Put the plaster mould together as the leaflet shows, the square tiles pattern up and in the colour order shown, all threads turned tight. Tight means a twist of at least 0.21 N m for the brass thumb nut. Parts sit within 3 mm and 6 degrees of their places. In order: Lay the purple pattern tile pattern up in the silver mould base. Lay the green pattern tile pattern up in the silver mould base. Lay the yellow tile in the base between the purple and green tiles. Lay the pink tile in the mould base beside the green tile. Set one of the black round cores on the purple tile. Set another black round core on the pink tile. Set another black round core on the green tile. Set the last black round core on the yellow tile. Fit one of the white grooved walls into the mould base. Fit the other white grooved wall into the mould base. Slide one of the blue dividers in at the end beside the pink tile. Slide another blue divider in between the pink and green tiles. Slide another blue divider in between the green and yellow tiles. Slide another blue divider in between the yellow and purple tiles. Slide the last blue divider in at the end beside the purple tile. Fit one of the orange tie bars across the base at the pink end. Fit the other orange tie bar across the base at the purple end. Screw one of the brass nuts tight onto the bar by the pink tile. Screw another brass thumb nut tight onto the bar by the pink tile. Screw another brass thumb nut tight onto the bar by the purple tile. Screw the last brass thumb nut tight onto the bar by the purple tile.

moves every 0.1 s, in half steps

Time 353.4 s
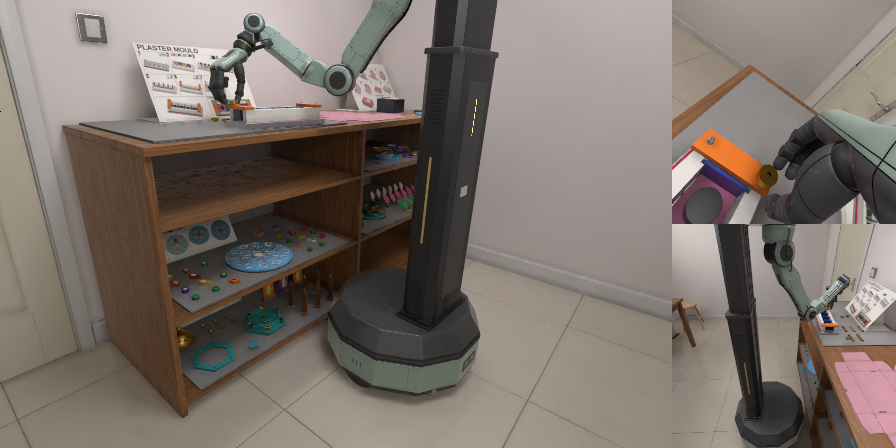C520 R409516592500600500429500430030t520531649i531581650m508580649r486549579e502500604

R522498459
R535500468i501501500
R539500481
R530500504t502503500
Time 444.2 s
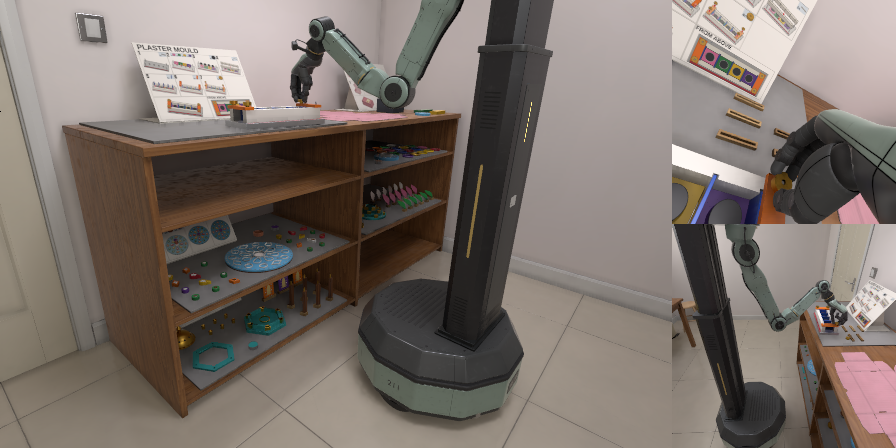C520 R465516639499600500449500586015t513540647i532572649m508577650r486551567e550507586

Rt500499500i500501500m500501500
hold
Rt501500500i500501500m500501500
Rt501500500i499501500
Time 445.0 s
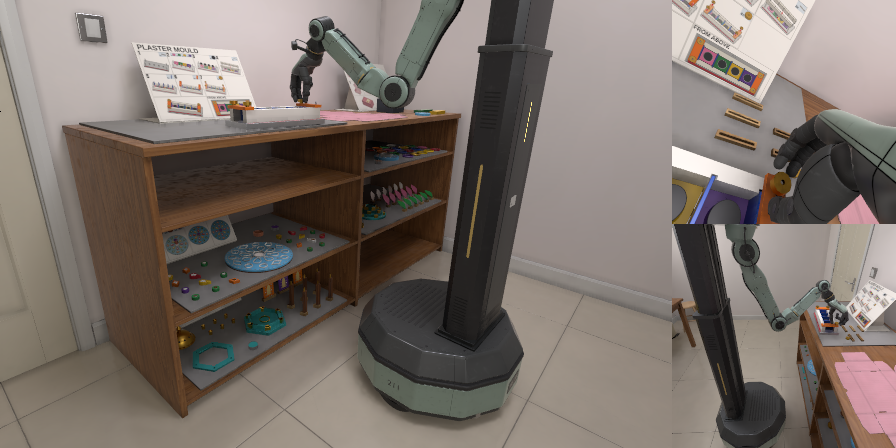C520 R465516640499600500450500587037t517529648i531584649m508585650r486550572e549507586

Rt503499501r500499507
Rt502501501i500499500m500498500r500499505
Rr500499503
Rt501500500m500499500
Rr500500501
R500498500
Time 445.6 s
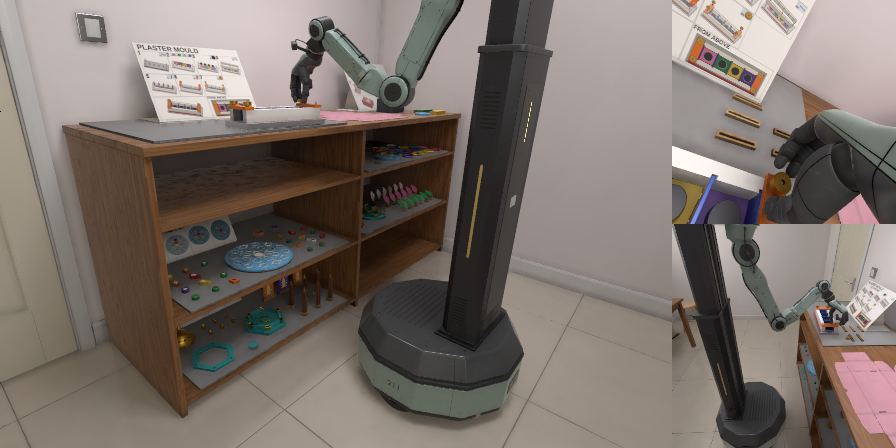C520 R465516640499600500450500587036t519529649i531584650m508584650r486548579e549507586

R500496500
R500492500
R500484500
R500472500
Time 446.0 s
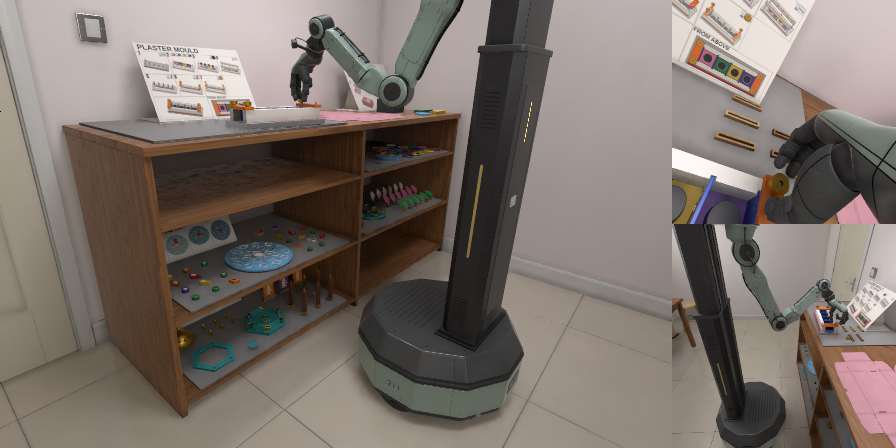C520 R465514640499600500450500587036t519529649i531584650m508584650r486549579e548507587

R500466500
R500470500
R500478500
R500488500
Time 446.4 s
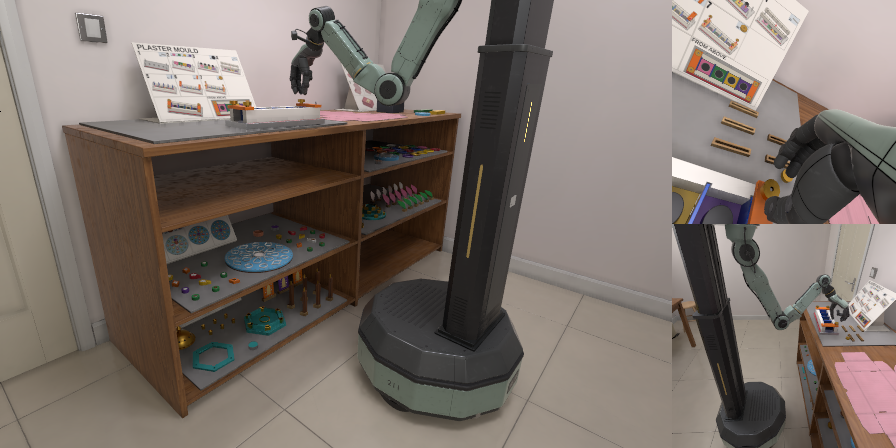C520 R465508639499600500450500587036t519528649i531584650m508584650r486549579e545505588

hold
hold
hold
R500494500
R500482500e499482502
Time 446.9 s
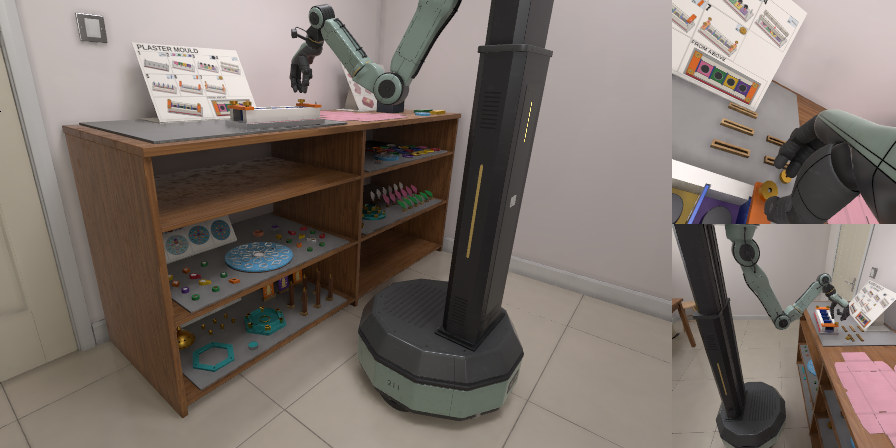C520 R465506639499600500450500587036t519528649i531584650m508584650r486549579e545505588

R500466500e500464500
R500454500e499456502
R500450500e495456501
R500452500e496458502
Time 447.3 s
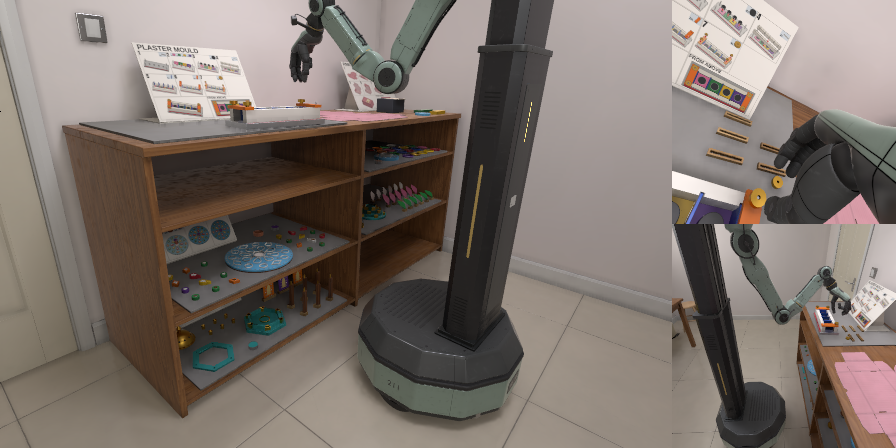C520 R465496639499600500450500587036t519528649i531584650m508584650r486549579e544496589

R500460500e500460500
R500462500e500460500
R500462500e500460500
R500460500e500460500
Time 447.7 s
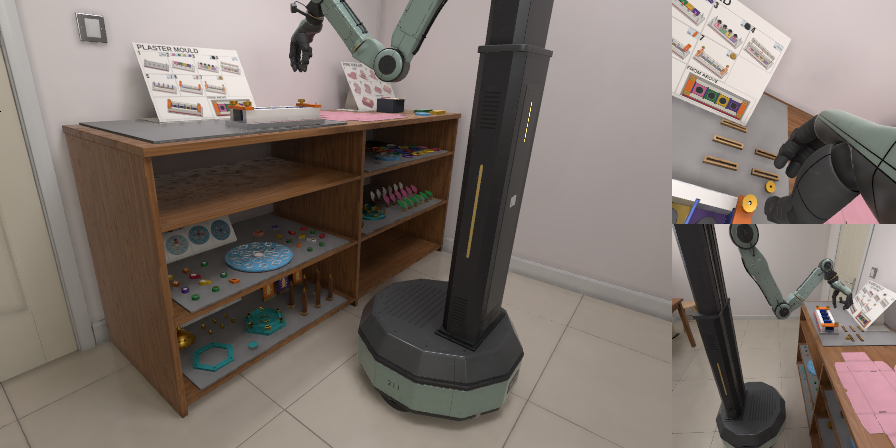C520 R465487639499600500450500587036t519528649i531584650m508584650r486549579e544487589

R500462500e503460499
R500472500e508462498
hold
hold
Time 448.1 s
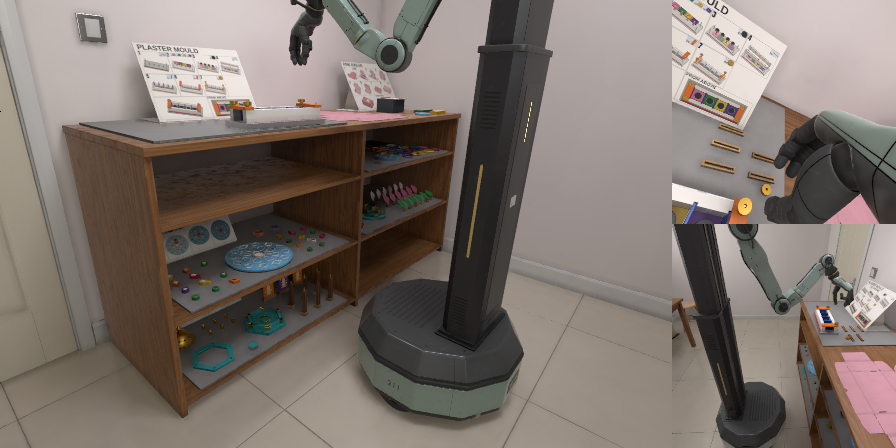C520 R465483639499600500450500587036t519528649i531584650m508584650r486549579e545480588

hold
hold
hold
R501504503500506500500
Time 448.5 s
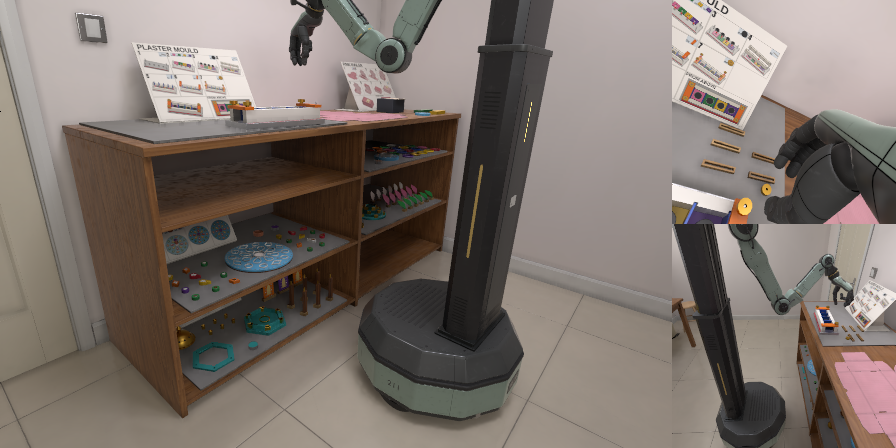C520 R465483640499600500451500587036t519528649i531584650m508584650r486549579e545480588

R502512508500514500500
R501522514500522500500
R499530521500528500500
R498534522500532500500
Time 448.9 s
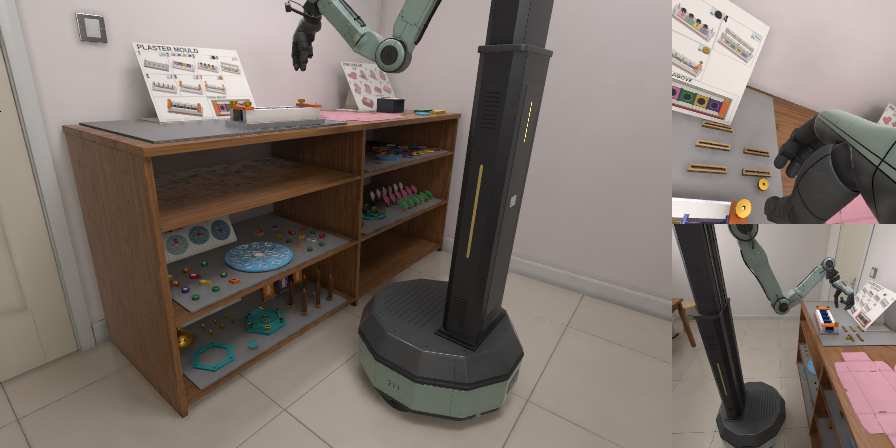C520 R465488643499600499467500595036t519528649i531584650m508584650r486549579e544480588

R500536523500536500500
R500538523502536501500
R500538523503536499500
R501538526501536498500
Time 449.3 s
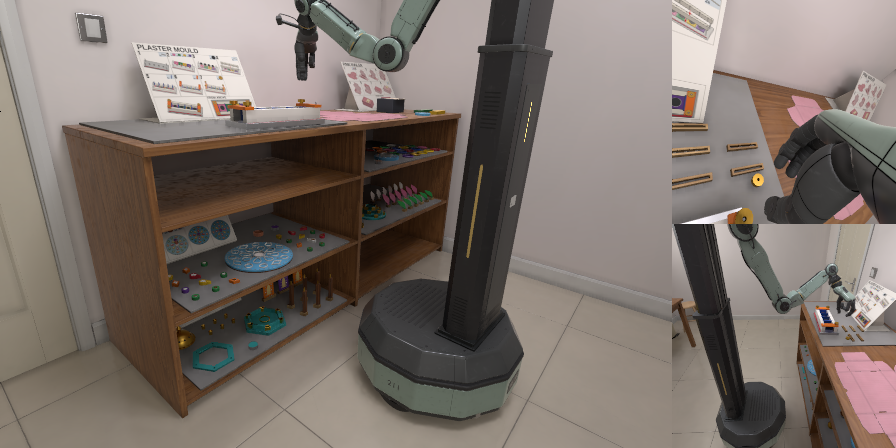C520 R465497649499600500495500600036t519528649i531584650m508584650r486549579e542480588

R499538525500536500500
R499538525500536500500
R502538524501536498500
R502536524500536500500
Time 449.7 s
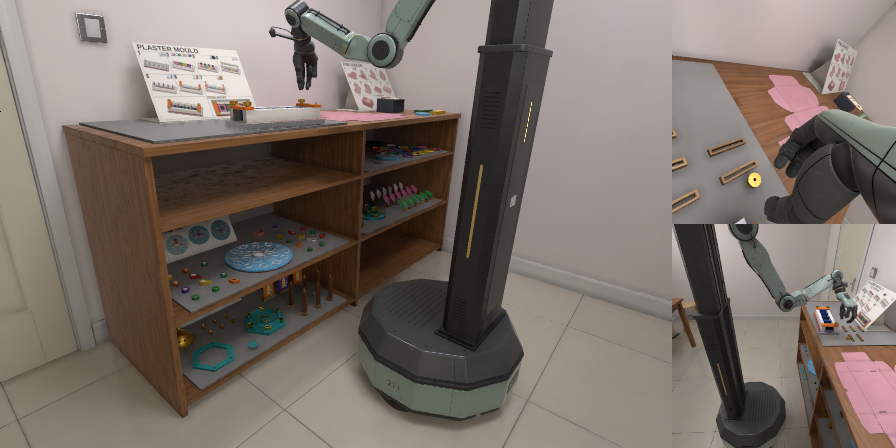C520 R465506654500600500523500597036t519528649i531584650m508584650r486549579e538477590

R502538524500536500500
R499538525500536500500
R499538525500536500500
R500536523500536500500
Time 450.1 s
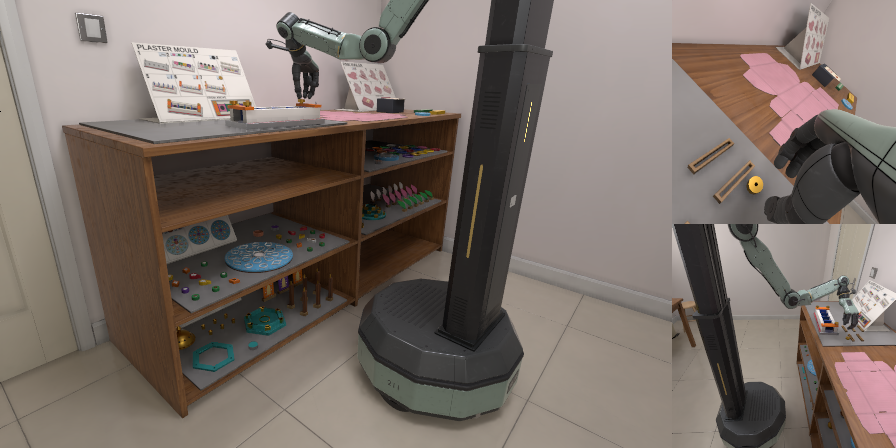C520 R465514660499600500549500587036t519528649i531584650m508584650r486549579e532473594

R500536523500536500500
R501532522501532498500
R502528520500528500500
R501522514500520500500
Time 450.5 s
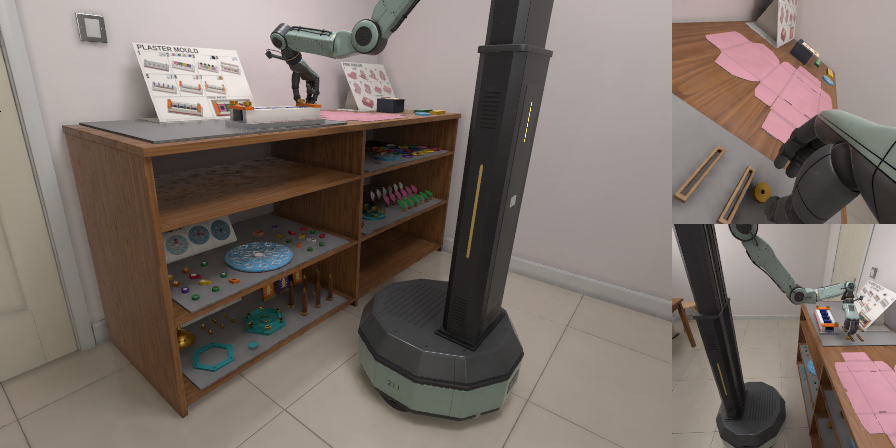C520 R466521664500600500569500573036t519528649i531584650m508584650r486549579e525466600

R499514509500514500500
R500506504
R499500502500502500500
hold
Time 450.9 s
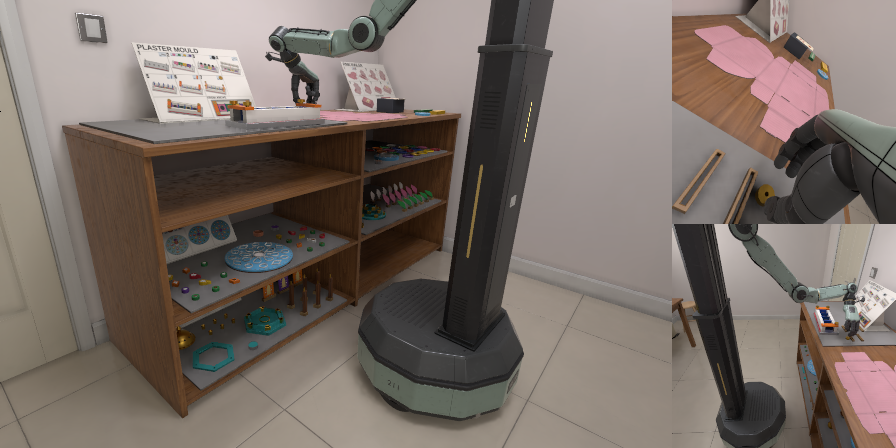C520 R466523665500600500572500569036t519528649i531584650m508584650r486549579e523464601

hold
hold
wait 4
R501510498
R499520497
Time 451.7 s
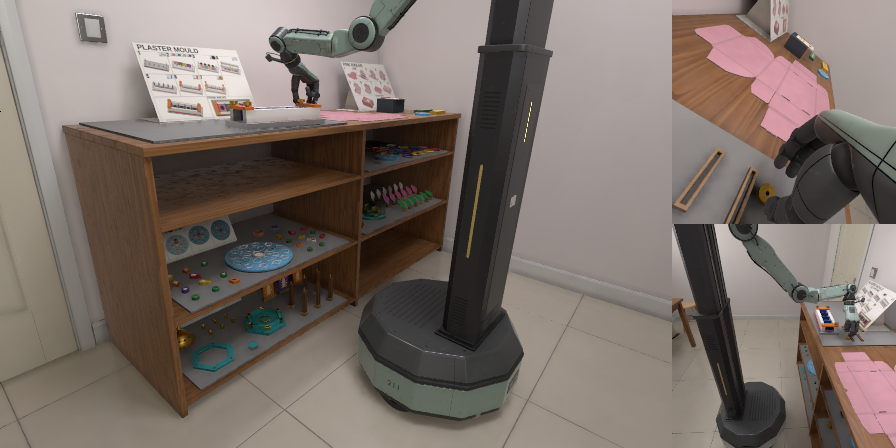C520 R466524665500600500572500569036t519528649i531584650m508584650r486549579e523464601

R500528496
R499530497
R499532497
R499526497
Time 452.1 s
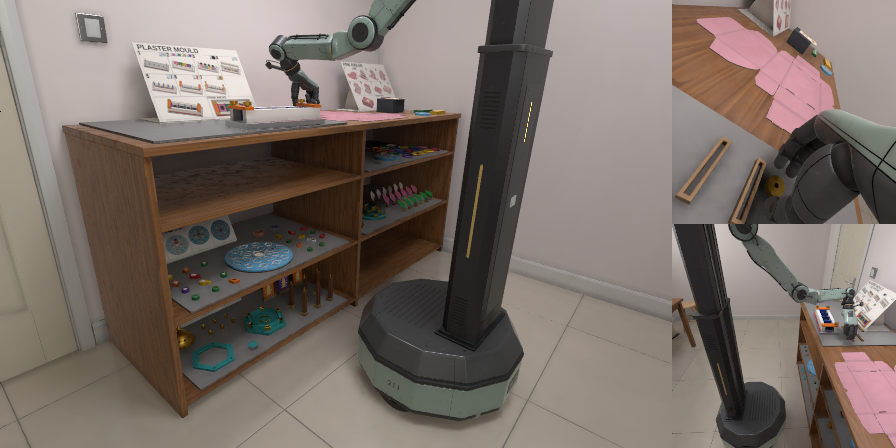C520 R465531664500600500572500570036t519528649i531584650m508584650r486549579e523464601

R501520498
R500514500
hold
hold
R500500500
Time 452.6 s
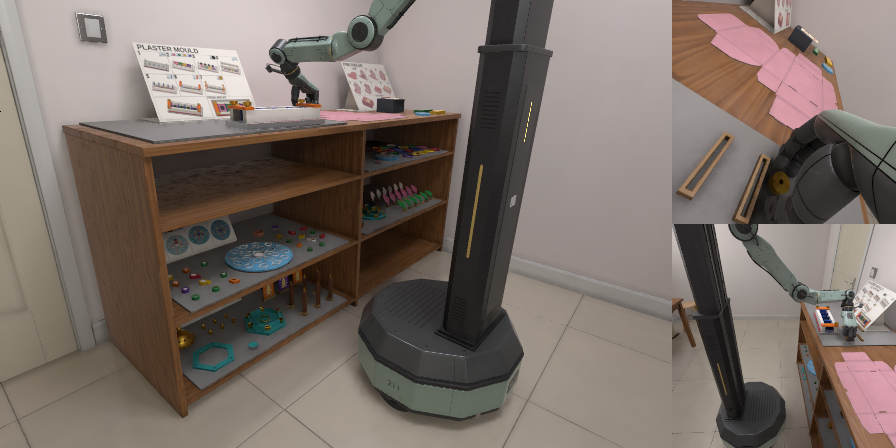C520 R466533664500600500572500570036t519528649i531584650m508584650r486549579e522463601

hold
Rt500502500i500499500m500498500
Rt500505500i500496500m500495500
Rt500505500m500495500
Rt500505500i500496500m500495500
